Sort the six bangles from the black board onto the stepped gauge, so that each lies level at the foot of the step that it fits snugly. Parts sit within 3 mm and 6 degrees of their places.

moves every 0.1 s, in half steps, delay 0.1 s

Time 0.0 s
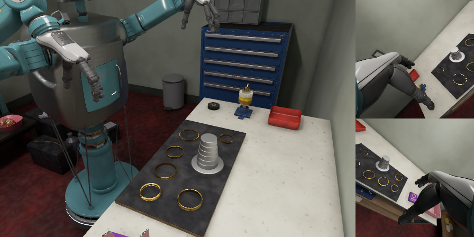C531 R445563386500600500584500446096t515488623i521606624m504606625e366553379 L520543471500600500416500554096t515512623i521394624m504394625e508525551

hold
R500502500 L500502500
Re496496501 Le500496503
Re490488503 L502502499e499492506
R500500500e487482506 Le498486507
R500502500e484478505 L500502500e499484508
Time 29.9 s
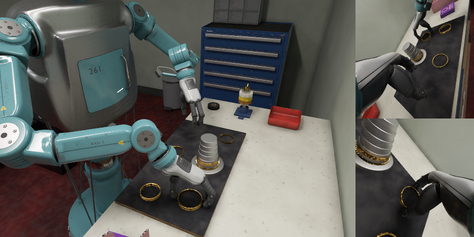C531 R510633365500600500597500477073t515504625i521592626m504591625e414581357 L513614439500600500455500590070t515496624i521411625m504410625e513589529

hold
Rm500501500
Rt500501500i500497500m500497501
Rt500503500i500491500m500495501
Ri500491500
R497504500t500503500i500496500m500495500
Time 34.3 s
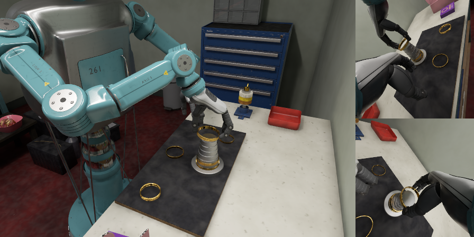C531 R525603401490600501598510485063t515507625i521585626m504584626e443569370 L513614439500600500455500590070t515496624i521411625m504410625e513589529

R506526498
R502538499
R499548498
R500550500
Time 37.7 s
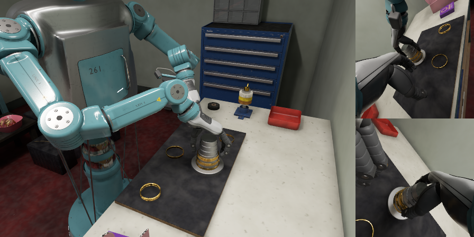C531 R525619401500600500599500485073t515503624i521590626m504591626e437579370 L512615437500600500455500590070t515496624i521411625m504410625e512590527

R486408489500504500500 L455542433
R457424473 L452544428
R430458456500504500500 L456538437
R416490445 L469528453
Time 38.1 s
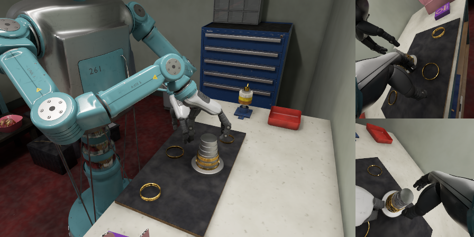C531 R522602398500600500599500483073t515503624i521591626m504591626e436571365 L503623424500600501455499589070t515496624i521411625m504410625e507596514

R412520443501504502500 L483518473
R413542444 L491508489
R420558449500504503500
R427570451e406512474
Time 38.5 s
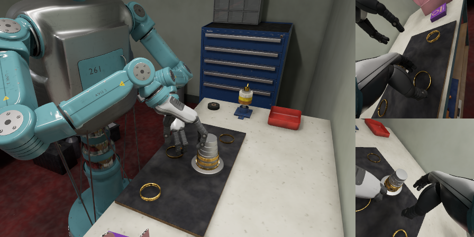C531 R504604387501600500598499480073t515503624i521591626m504591626e418574354 L498627417500600500455500590070t515496624i521411625m504410625e504599508

R432576455500504500500
R433578456
R441568463501502502500
R455552470
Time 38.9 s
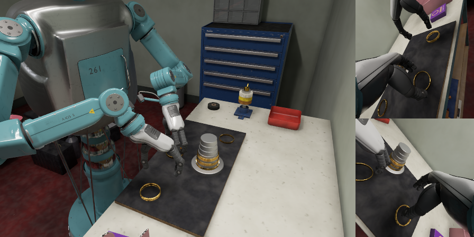C531 R489620377501600500598499478073t515503624i521591626m504591626e399577350 L498627417500600500455500590070t515496624i521411625m504410625e504599508

R472532482500502500500
R488514492
hold
hold
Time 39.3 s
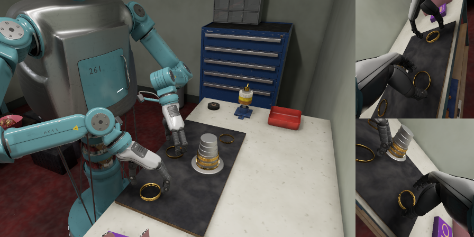C531 R482627373500600500597500477073t515503624i521591626m504591626e390577350 L498627417500600500455500590070t515496624i521411625m504410625e504599508

L502518499
L502532499
L501532502
L501520502
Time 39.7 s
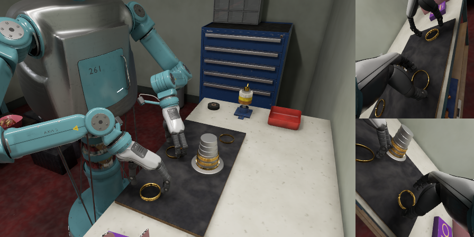C531 R482627373500600500597500477073t515503624i521591626m504591626e390577350 L498631417500600500455500590070t515496624i521411625m504410625e503600508

L500510500
L498506501
hold
hold
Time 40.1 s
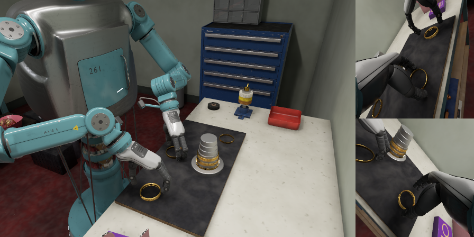C531 R482627373500600500597500477073t515503624i521591626m504591626e390577350 L499633417501600500455501590070t515496624i521411625m504411625e502600509

Lt500494500i500506500m500505500
hold
Li500506500
Lt500494500i500506500
Li500504500m500505500
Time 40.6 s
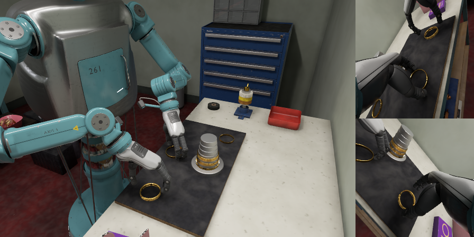C531 R482627373500600500597500477073t515503624i521591626m504591626e390577350 L499633417501600500456501590064t515493624i521416625m504412625e502600509

Lt500494500
Lt500499500i500499500
hold
Lm500505500
hold
Lm500505500
hold
Lt500495500i500503500m500501500
Lt500493500i500504500
L498504501
Lm500501500
Lt501494500
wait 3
L500490500
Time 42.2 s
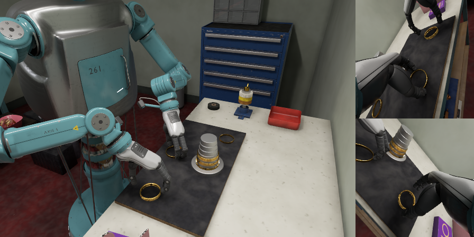C531 R482627373500600500597500477073t515503624i521591626m504591626e390577350 L499633417501600500455500590059t515491624i521418625m504416625e502600509

L503474500
L508452494501498502500i500506500m500502500
L515436490503496503500
L523416484504496502500e533464458
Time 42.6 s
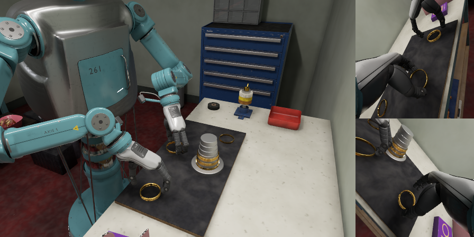C531 R482627373500600500597500477073t515503624i521591626m504591626e390577350 L500626416500600501455499589058t515490624i522418625m504417625e503599507

L532404479505496503500
L547408472508494504500
L559422462508494504500
L574452452507494502500e536434452
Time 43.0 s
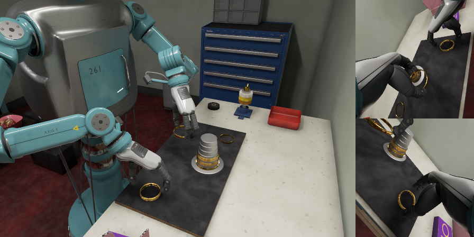C531 R482627373500600500597500477073t515503624i521591626m504591626e390577350 L508607412497600505451494587058t515491624i522418625m504417625e510590497

L582480448505494503500e531438462
L574496458504494502500e516456469
L551502468501496502500
L527504483
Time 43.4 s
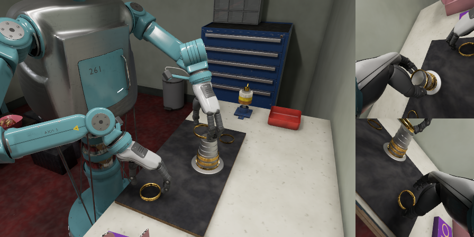C531 R482627373500600500597500477073t515503624i521591626m504591626e390577350 L523603402494599509448489585058t515491624i522418625m504417625e515578488

hold
hold
hold
hold
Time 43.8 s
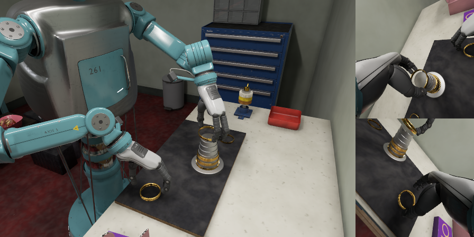C531 R482627373500600500597500477073t515503624i521591626m504591626e390577350 L525603401494599509448490585058t515491624i522418625m504417625e515577486

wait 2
Rt500501500i500501500 L502506496
Rt500504500i500498500m501499500 L504514492
Rt500502500i500499500m501498500 L502532493
Rm500499500 L500546497
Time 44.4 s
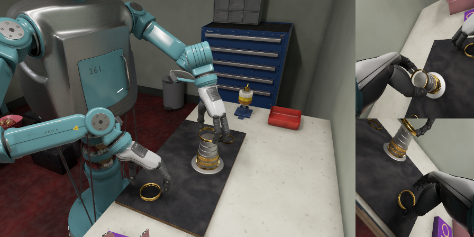C531 R482627373500600500597500477072t515504624i521591626m504591626e390577350 L525605400494599509448490585058t515491624i522418625m504417625e515577486

Rt500505500i500497500m500497500 L500540500
Rt500501500i500501500m499500500 L500526500
Rt500504500i500498500m500498500 L500516500
Rt500499500 L500510500
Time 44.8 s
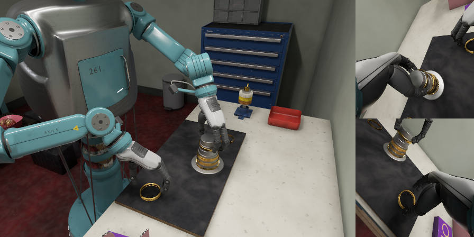C531 R482627373500600500597500477066t515508624i521588626m504589626e390577350 L525612400494599509448490585058t515491624i522418625m504417625e513580487

L498506501499500498500
L497504503495500497500
L497506505491500495500
R500504500 L497508505488500492500
